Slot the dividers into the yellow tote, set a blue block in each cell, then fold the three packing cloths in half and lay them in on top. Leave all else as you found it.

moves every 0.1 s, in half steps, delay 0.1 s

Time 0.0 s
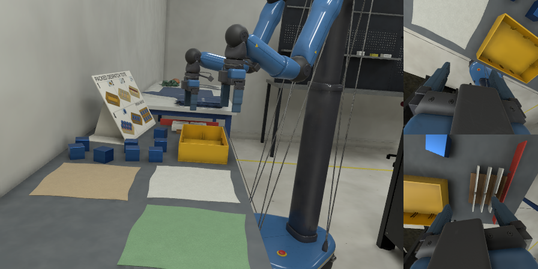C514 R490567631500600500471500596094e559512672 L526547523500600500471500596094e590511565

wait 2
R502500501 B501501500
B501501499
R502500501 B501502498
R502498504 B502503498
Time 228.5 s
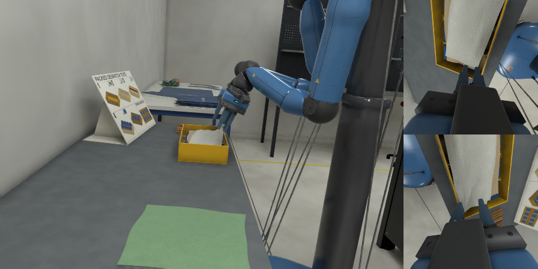C514 R523573594465594500406465499036e621528578 L522570547465594499594535500015e586533483

R503508500
R501508498
R500506500
hold
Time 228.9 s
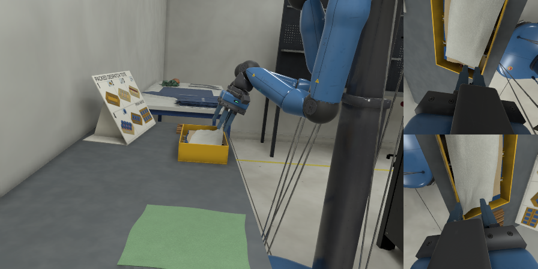C514 R523575594465594500406465499043e622528578 L522570547465594499594535500015e586533483

hold
R500500500500500500503
hold
hold
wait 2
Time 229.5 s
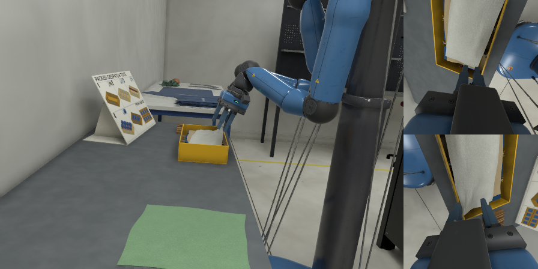C514 R523575594465594500406465499046e622528578 L522570547465594499594535500015e586533483

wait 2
R498494499501500498500 L494498498501500498500
R494488498501500496500 L488498496501500496505
R482480497500502490500 L476498495500500493500
R472478495500502486500 L465498495499500487510
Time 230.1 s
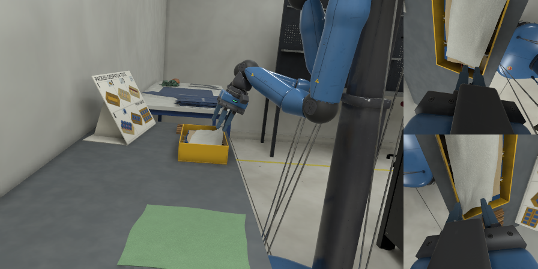C514 R521572593469595500405469500046e617529579 L520570546468595500595532500017e585533484

R456482493500500486500 L454498492500500483500
R446490493500500483500 L451498493500500483504
R446494493500500483500 L455496490502500484500
R455496495499500487500 L461496492502500487500
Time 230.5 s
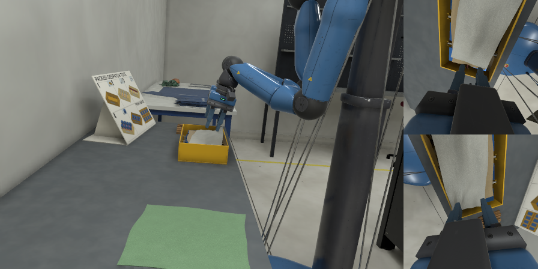C514 R512569592479598501402479500046e599533583 L511570545479598500598521500029e577531490

R469498495499500492500 L475498494501500491500
R482498497499500494500 L486498495499500494500
R493498500
R500498500 L500498500
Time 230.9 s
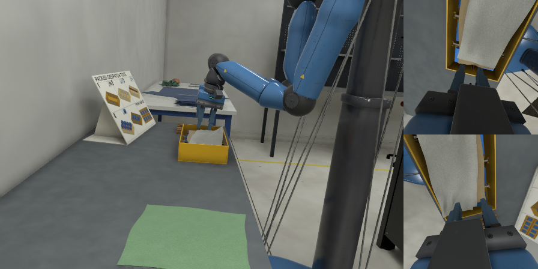C514 R506569591485599500401485500046e591533584 L505569543485599500599515500029e572530492

R500498500
hold
R498500499500500500497 L500500500500500500503
R498502496501500498500 L500500497
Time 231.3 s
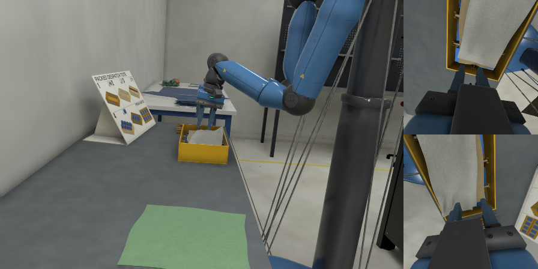C514 R506569591485599500401485500046e591533584 L506569544485599500599515500029e572530492

R499504492 L499500492
R496508485501500496500 L497500483
R493514478499500492500 L497500476501500498500
R491516471500498490477 L496500470500500497500
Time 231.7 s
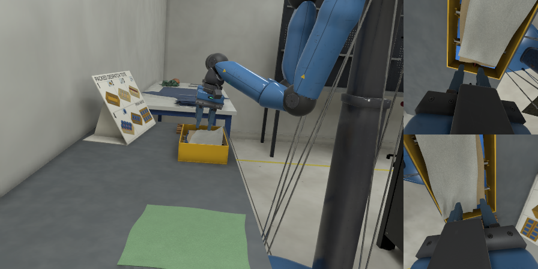C514 R505571588489599500401489500043e589533584 L505569540486599500599514500032e573530491

R489518467500498490466 L496500468500500497504
R488518465500500490500 L494498467500500497500
R490518466500500490485 L495500465500500497500
R492522473500500490500 L497500466
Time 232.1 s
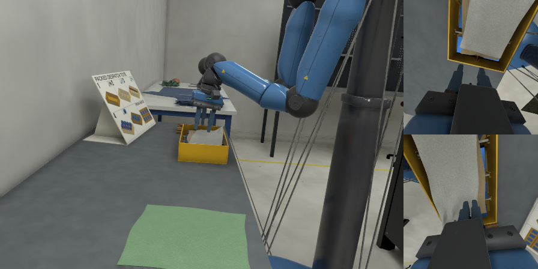C514 R502575581497600501400497499000e583533584 L504569533488599500599512500036e574531488

R494526481500500493500 L496500468500500497504
R495528489 L496500470
R498526496 L496500475
R500520500 L498500482
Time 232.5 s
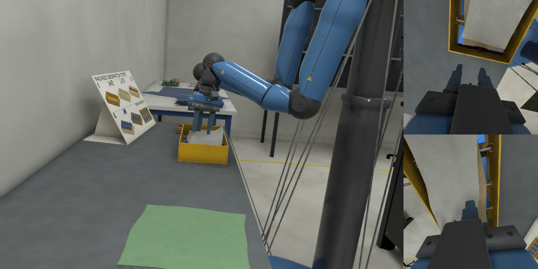C514 R501582578500600501400500499000e580533583 L503569526489599500599511500040e575531486

R502512501 L500500490500500497500
R502506501 L499498494
R500502500
L500500500
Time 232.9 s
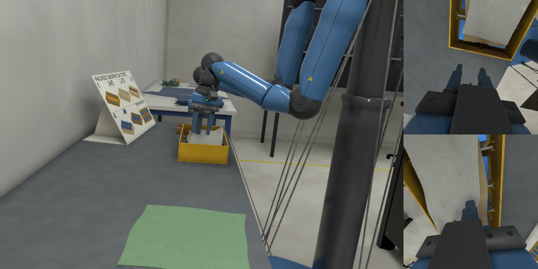C514 R501583578500600501400500499000e581533583 L503569525490600500600509500040e575531486

hold
hold
R498500506
R495504511498500499500
R494506513
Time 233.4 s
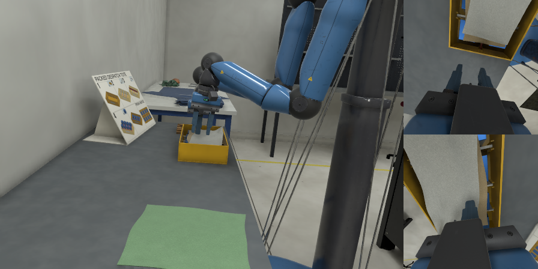C514 R501584579500600500400500499000e580533584 L503569525490600500600510500040e575531486

R495504511
hold
R499500502
hold
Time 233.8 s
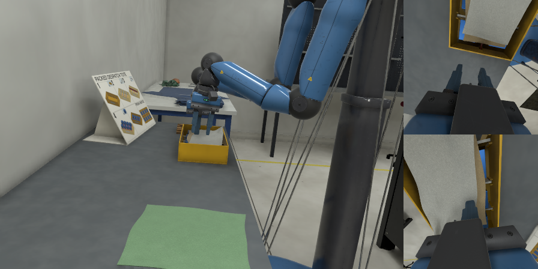C514 R500584581500600500400500499000e579533584 L503569525490600500600510500040e575531486

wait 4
R500502500
hold
hold
hold
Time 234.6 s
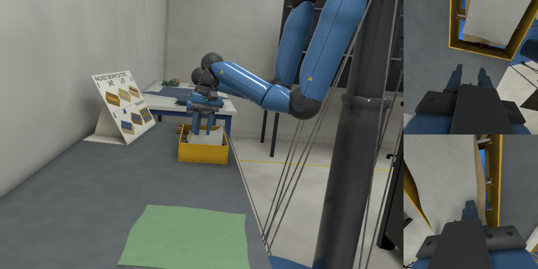C514 R500585581500600500400500499000e579533584 L503569525490600500600510500040e575531486

R500500500
R500502500
hold
R500502500
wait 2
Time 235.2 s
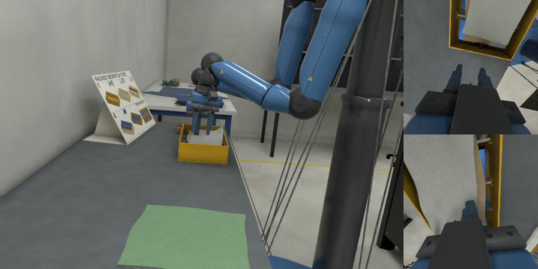C514 R500585581500600500400500499000e579533584 L503569525490600500600510500040e575531486

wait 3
R497500500
R496500499
R493500500
R493500500
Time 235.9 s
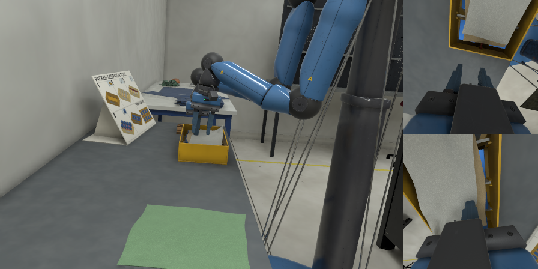C514 R499585581500600500400500499000e578532584 L503569525490600500600510500040e575531486

R493500500
R493500500
R493500500
R494500501
